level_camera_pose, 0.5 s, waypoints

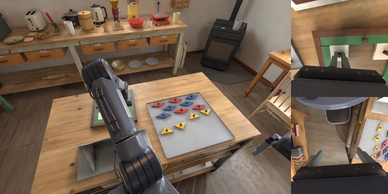R 356 403 113, 0 100 0, -47 0 88, 110. L -144 755 595, 0 100 0, -100 0 -4, 12. Base. Head 62 46. Camera 802, 0 72 69, 100 0 0
R589601278500600500453500588110 L464689399500600500400500496012 B500500500 E500500

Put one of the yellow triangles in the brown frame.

L464688399500600500400500496027
